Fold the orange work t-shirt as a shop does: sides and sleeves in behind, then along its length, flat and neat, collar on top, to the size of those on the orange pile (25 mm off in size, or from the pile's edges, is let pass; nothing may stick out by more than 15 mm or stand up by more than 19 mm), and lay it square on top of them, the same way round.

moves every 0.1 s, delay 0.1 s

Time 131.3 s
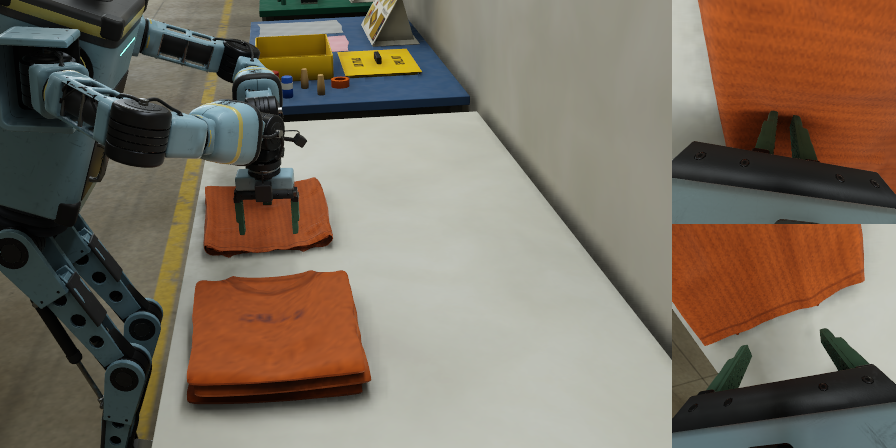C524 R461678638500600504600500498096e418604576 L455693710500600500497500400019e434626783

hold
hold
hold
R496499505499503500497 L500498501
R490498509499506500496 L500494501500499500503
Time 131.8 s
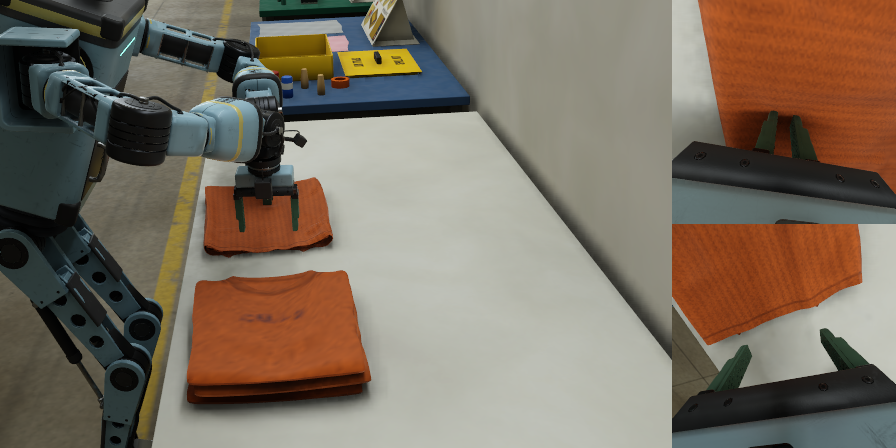C524 R461677638500600504600500498096e418603576 L455693710500600500497500400019e434626783

R487497513500508500500 L501491501
R486497514500509500497 L501490501
R484497516500510500500 L501489501500499500500
R483497517499511501497 L501489501
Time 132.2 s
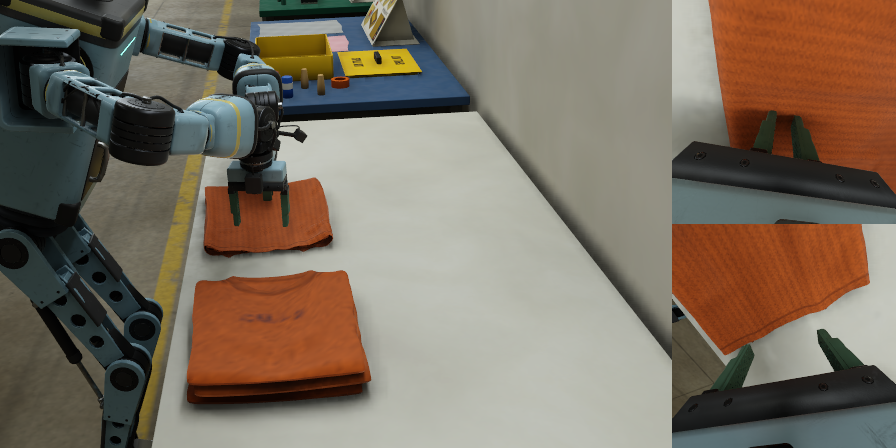C524 R456676644500600503599500487089e419603577 L455690710500600500498500400022e435624784

R483497519499511501500 L502489502500499500500e502491502
R482497520500512500496 L502489503500499500503
R482498522500513500500e511499512 L503490503500499501500
R482498524499513501497 L503493503500498501500
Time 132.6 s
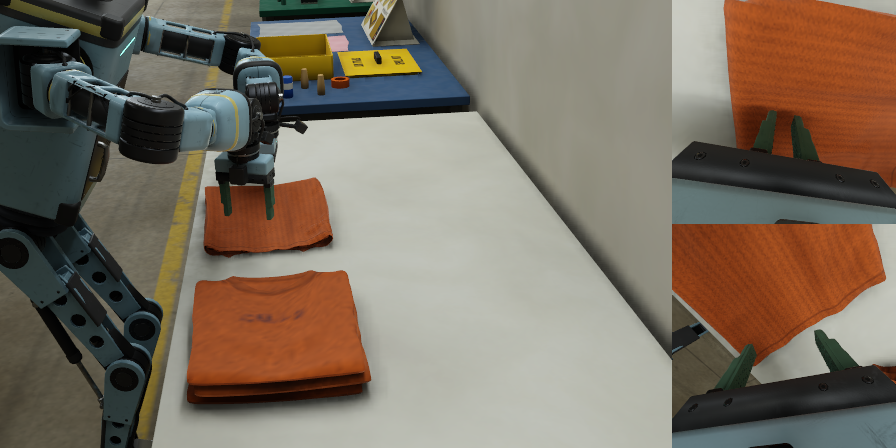C524 R449675652501600502595500470082e423604580 L456685711501600500500500400025e436621785

R482497525499514501500 L506493505500498500500
R482498526500515501496 L507493507500498500505
R482499527500515501500 L509494509500498500500
R483499528499515500495 L511495510500498500503
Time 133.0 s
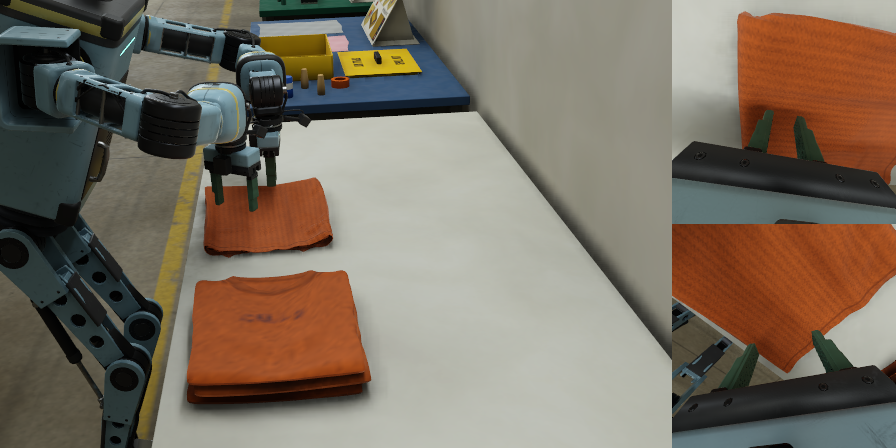C524 R442674663500600501587500451075e429605588 L458681713500600500503500400030e436619786

R484500530499516500500 L513495512500497500500
R485501532500516500496e517504531 L514495513500497500503
R486501532500515501500 L514496513500498500500
R486500533501515501496 L514496512500498500500
